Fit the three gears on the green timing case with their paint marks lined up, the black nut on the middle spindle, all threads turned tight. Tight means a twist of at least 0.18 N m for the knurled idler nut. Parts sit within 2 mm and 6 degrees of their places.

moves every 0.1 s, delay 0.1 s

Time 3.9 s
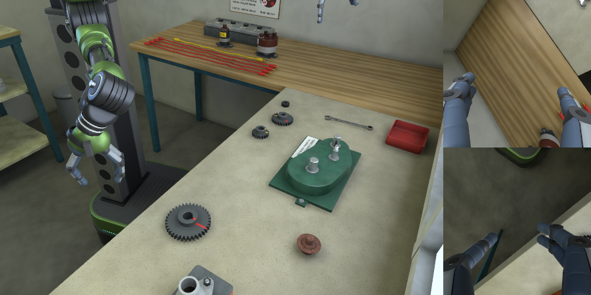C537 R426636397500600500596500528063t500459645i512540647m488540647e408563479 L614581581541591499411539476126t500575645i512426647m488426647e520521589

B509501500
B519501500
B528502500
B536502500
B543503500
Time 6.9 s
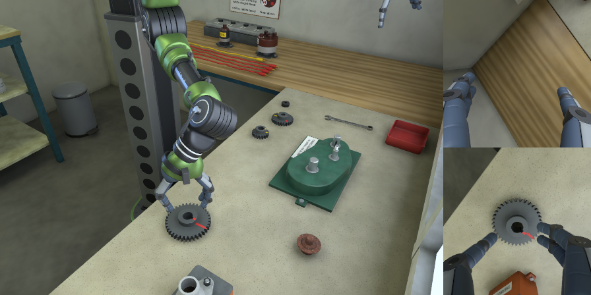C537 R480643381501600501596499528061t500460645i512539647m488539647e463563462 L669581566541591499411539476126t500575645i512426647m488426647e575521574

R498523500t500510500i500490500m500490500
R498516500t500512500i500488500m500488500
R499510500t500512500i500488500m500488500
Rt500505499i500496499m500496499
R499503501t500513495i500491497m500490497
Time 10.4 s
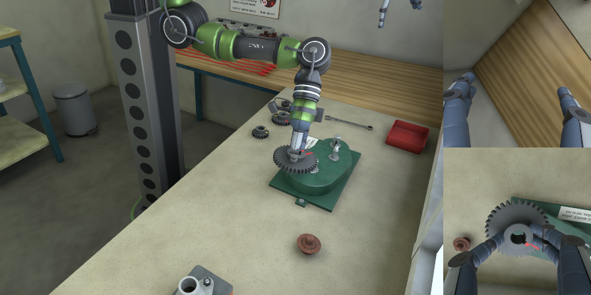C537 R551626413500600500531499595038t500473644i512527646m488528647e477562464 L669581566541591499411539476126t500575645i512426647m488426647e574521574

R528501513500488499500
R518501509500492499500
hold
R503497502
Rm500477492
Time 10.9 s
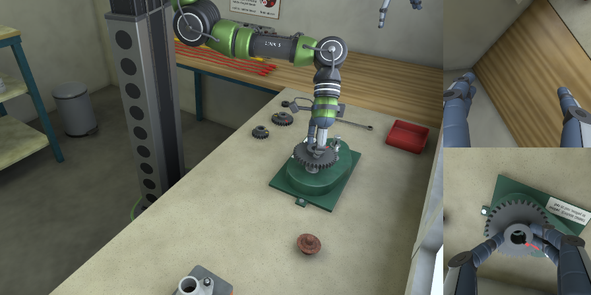C537 R564628419500600501514499599038t500473644i512527646m488528647e484560463 L669581566541591499411539476126t500575645i512426647m488426647e574521574

R499496500
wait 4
R498495500
hold
hold
hold
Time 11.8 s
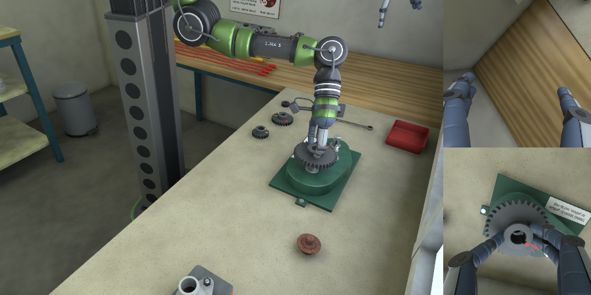C537 R564628418501600501514499599038t500473644i512527646m488528647e484560463 L669581566541591499411539476126t500575645i512426647m488426647e574521574

R499496500500498500500
R499496499501490499500
R499496497502482499500
R499498498501483499500
R499500499
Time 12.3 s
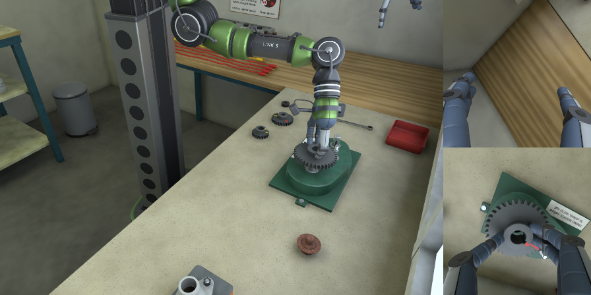C537 R564628418501600503501497600038t500473644i512527646m488528647e483560463 L669581566541591499411539476126t500575645i512426647m488426647e574521574

R499502500
R498503500
R499503500
R499502500
R499502501
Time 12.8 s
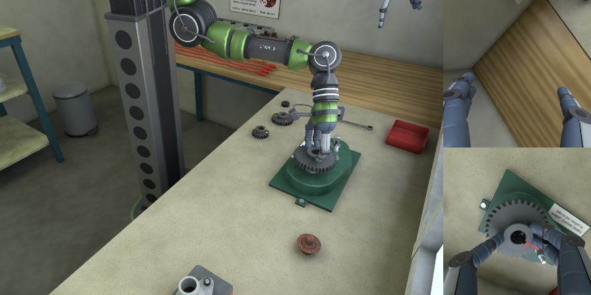C537 R564631418501600503496497600038t500473644i512527646m488528647e482561464 L669581566541591499411539476126t500575645i512426647m488426647e574521574

R499502501
R499502501
R499503500
R499503500
R499504501
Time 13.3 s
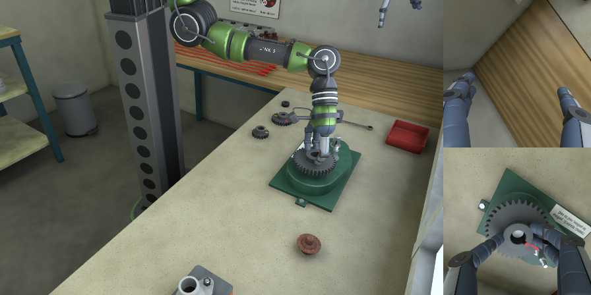C537 R564633418501600503496497600038t500473644i512527646m488528646e482561463 L669581566541591499411539476126t500575645i512426647m488426647e574521574

R500506501
R501508501
R500497500
hold
Rm500480494
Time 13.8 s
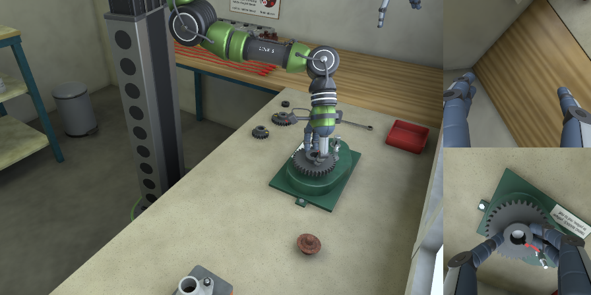C537 R564633418502600503496498600038t500472644i512527646m488528646e483560463 L668581566541591499411539476126t500575645i512426647m488426647e575521574

hold
hold
hold
R501498501
R501500501
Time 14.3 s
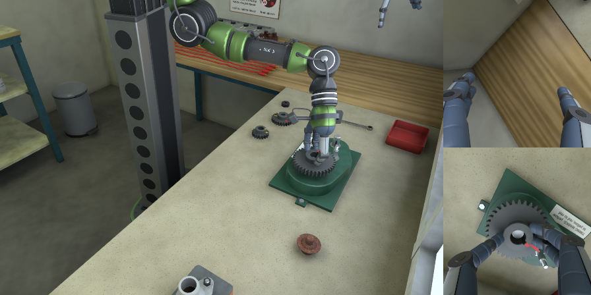C537 R564633418501600503496497600038t500472644i512527646m488528646e482561463 L669581566541591499411539476126t500575645i512426647m488426647e575521574

R501502501
R501504501
R501506501
hold
hold
hold
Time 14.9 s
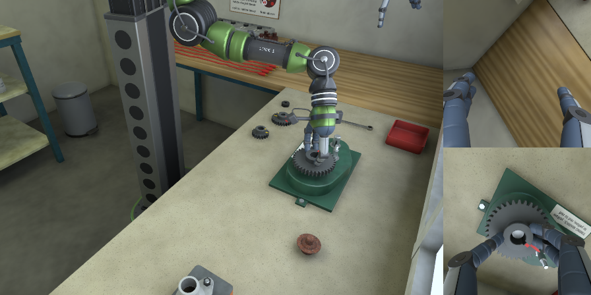C537 R564633418502600502496498600038t500472644i512527646m488528646e483560463 L668581566541591499411539476126t500575645i512426647m488426647e575521574

R501502501
R501498501
R500496501501503500500
R500494501500506500500
R500494501500512500500
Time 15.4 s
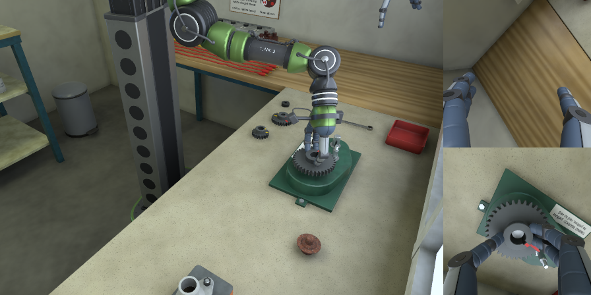C537 R564633418501600503498497600038t500472644i512527646m488528646e483561463 L669581566541591499411539476126t500575645i512426647m488426647e575521574

R500494501500515500500
R500494501500512500500
hold
L497499501
R499495501
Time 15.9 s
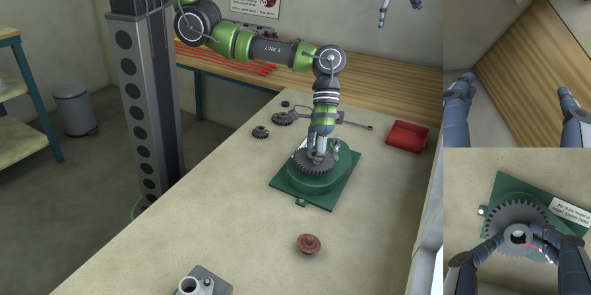C537 R564633418501600503513497599038t500473644i512527646m488528646e485560463 L669581566541591499411539476126t500575645i512426647m488426647e574521574

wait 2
R499497501
R499499501
R499501501
R499502501
R500503501
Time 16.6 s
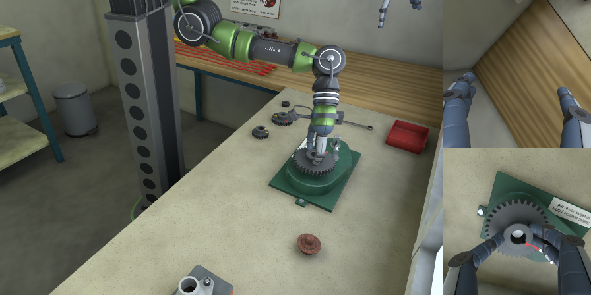C537 R564633418501600503513497599038t500473644i512527646m488528646e485560463 L669581566541591499411539476126t500575645i512426647m488426647e574521574

R500503501
R500503501
R499503501
R499503501
R500503501
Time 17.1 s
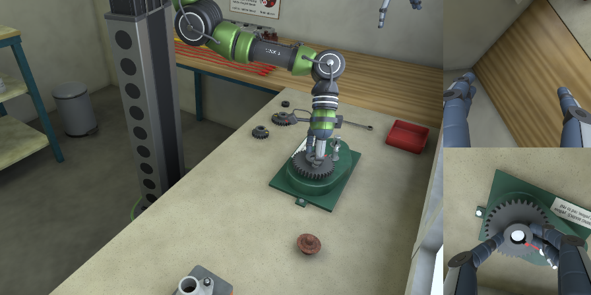C537 R564636418501600503513497599038t500472644i512527646m488528646e486560462 L669581566541591499411539476126t500575645i512426647m488426647e574521574

R500503501
R500502501
R500501501
hold
hold
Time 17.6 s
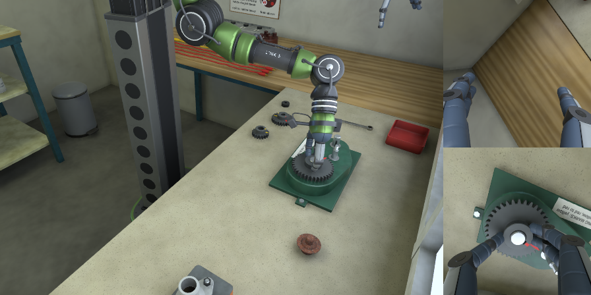C537 R564638418501600503513497599038t500472644i512527646m488528646e486559462 L669581566541591499411539476126t500575645i512426647m488426647e574521574

hold
R499496501
hold
hold
hold
R499496501
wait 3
R499499501t500518494i500486496m500485496
Rt500505499i500496499m500495499
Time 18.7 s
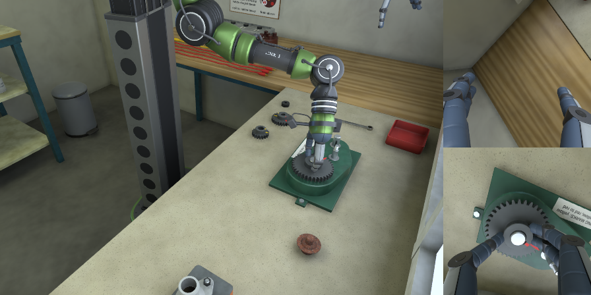C537 R564638418501600503513497599038t500472644i512527646m488528646e486559462 L669581566541591499411539476126t500575645i512426647m488426647e574521574

R499500501499501500500t500499500i500501500m500501500
Rt500498500i500502500m500502500
Rt500497500i500503500m500504500
R499500500t500497500i500505500m500505500
Rt500493500i500508500m500506500
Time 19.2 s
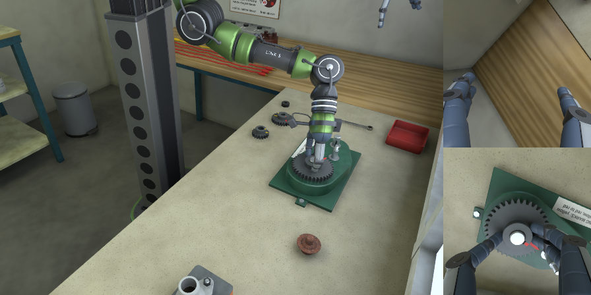C537 R564638418501600502513498599044t500469645i512529646m488530646e487559462 L668581566541591499411539476126t500575645i512426647m488426647e575521574

Ri500506500
hold
hold
Rt500500501
R499498500
hold
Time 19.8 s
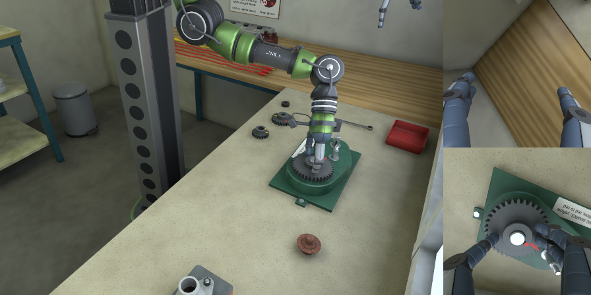C537 R564639418501600502514498599057t500462645i512536646m488536646e487559462 L669581566541591499411539476126t500575645i512426647m488426647e575521574

R499497500
R499496500
R498492500500499500500
R497487502500498500500
R494482509500494500500
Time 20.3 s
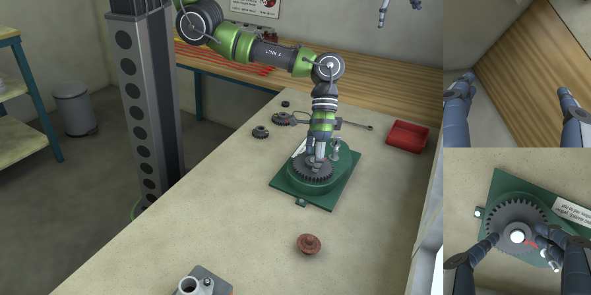C537 R564637418501600502513498599056t500463646i512536646m488536646e486559462 L669581566541591499411539476126t500575645i512426647m488426647e575521574

R491479517500488499500t500501500
R485482529500479499500t500506499i500496500m500496500
R481487540499471499500t500501500i500500501m500500501
R476495549499465500500t500507499i500495500m500495500
R474502554499461500500t500499500i500499500m500500501
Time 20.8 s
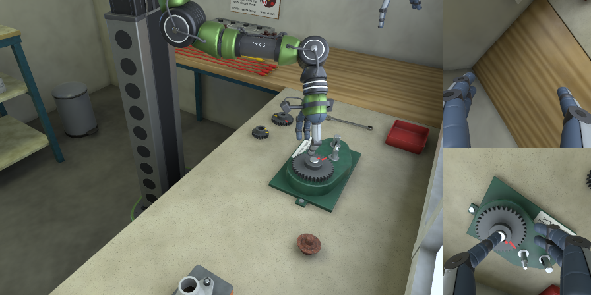C537 R559630429501600502486498599052t500466645i512535647m488535647e475562467 L669581566541591499411539476126t500575645i512426647m488426647e574521574

R472508557499459500500m500499500
R472512558499458499500i500501500m500501500
R471515559500457499500
R471516559500457500500
R471516559500457500500
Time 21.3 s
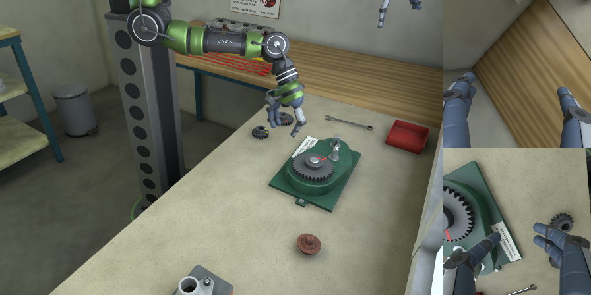C537 R548634453500600500432500573051t500465645i512534646m488534647e452564473 L669581566541591499411539476126t500575645i512426647m488426647e575521574

R473516558500458500500
R475514552500462500500
R479512544501468500500
R484509532501477500500
R490506521501485500500
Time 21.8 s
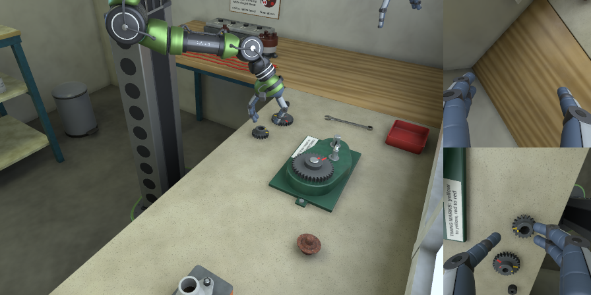C537 R537640475500600499403500525052t500465645i512534646m488534647e438561469 L669581566541591499411539476126t500575645i512426647m488426647e575521574

R494503511
hold
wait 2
R499500499
hold
R499501499
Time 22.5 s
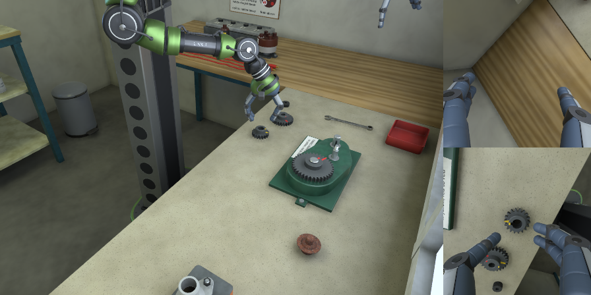C537 R535641479500600500401500516052t500465645i512534646m488534647e436561468 L669581566541591499411539476126t500575645i512426647m488426647e575521574

R499505499
R499511498500500501500
R499519497501500502500t500507499i500495499m500494499
R499523496t500504500i500496500m500496500
R499522498t500511500i500489500m500488500
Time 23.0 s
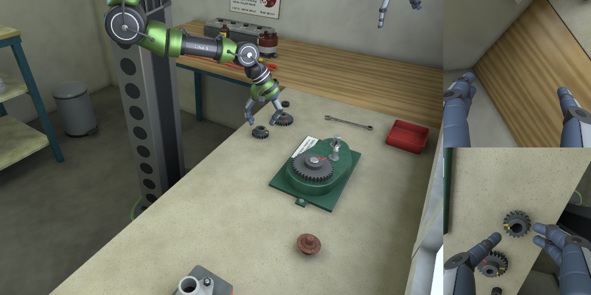C537 R535646479498600500401498516047t500468645i512532646m488532646e437561468 L669581566541591499411539476126t500575645i512426647m488426647e575521574

R499516499t500511501i500489501m500489501
R499510500t500510500i500489500m500489500
R498506500t500506499i500495499m500495499
R498504500t500514494i500490496m500489495
Rt500523489i500484493m500482492
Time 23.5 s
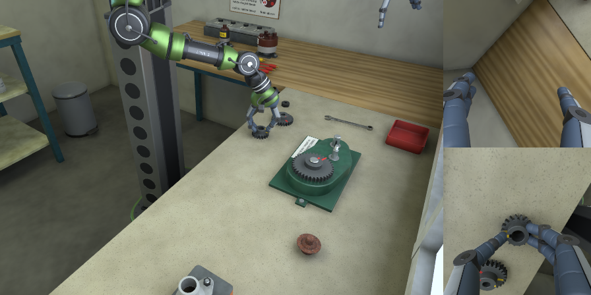C537 R535651478498600501401498516028t500477646i512522647m488522647e440562469 L669581566541591499411539476126t500575645i512426647m488426647e575521574

R498503499t500524489i500483494m500482493
Rt500525489i500481494m500481493
Rt500524490m500480493
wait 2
R498500500
R498497500
R499491499
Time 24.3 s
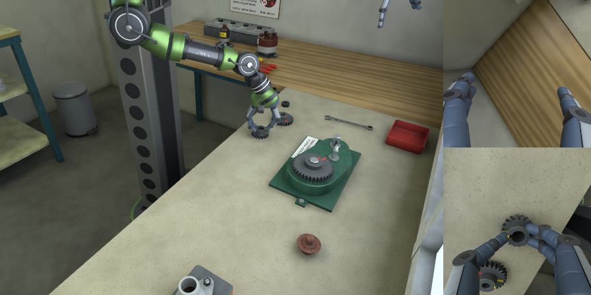C537 R535652478498600501401498516026t500479644i512522646m488521646e440562469 L669581566541591499411539476126t500575645i512426647m488426647e575521574

R501484498500502500500
R509474494500508500500
R517468490499515500500
R529465483499525499500
R538465476499534499500
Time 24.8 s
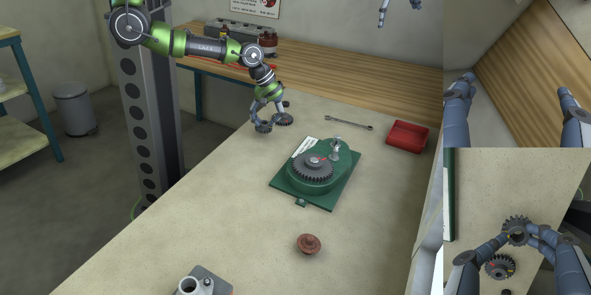C537 R538645477498600501403498524026t500479644i512522646m488522646e440562469 L668581566541591499411539476126t500575645i512426647m488426647e575521574

R546468471499541499500
R550471469499544500500
R552475468499545500500
R552477468499546499500
R551480468499546499500
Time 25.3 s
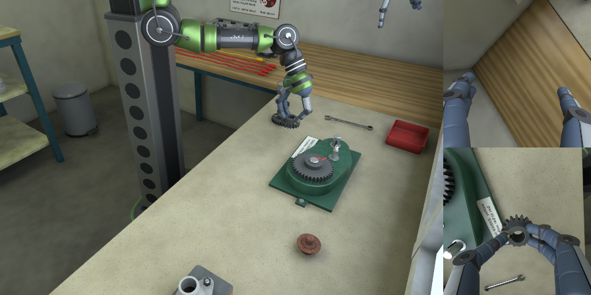C537 R559632464499600501436498577026t500479644i512522646m488522646e460564472 L669581566541591499411539476126t500575645i512426647m488426647e575521574

R551482468499545499500
R550486469499544500500
R547491470500542500500
R540497474500536500500
R531502479500529499500
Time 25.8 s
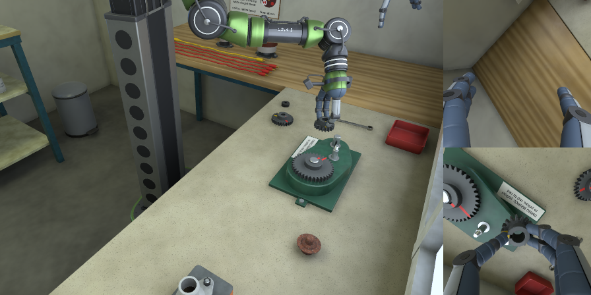C537 R581626451500600501496499600026t500479644i512522646m488522646e491558471 L669581566541591499411539476126t500575645i512426647m488426647e575521574

R520504486499519499500
R510504492499511500500t500523491i500480493
R504502497
hold
hold
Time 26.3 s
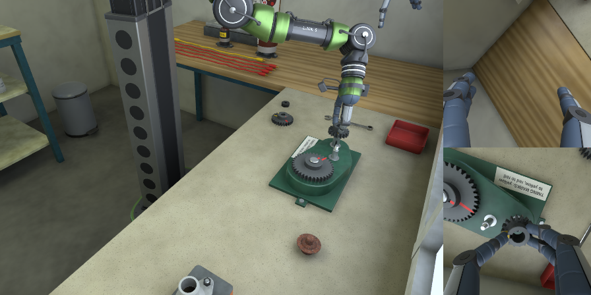C537 R588628446500600500519500598026t500479644i512522646m488522646e507551469 L669581566541591499411539476126t500575645i512426647m488426647e574521574

hold
hold
R498499499501499500500
R498500499502498500500
R498501498502497500500
R498502498
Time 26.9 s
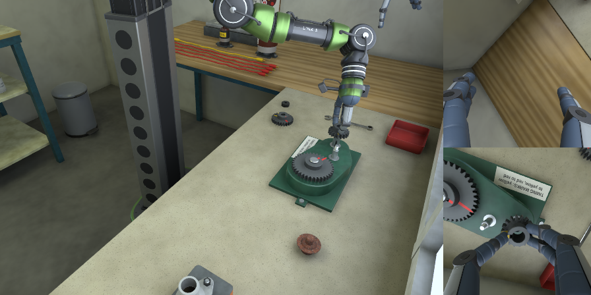C537 R588629446500600501518499598026t500479644i512522646m488522646e508550469 L669581566541591499411539476126t500575645i512426647m488426647e574521574

R498503499
R498504500
R499504500
R499504500
R499504499
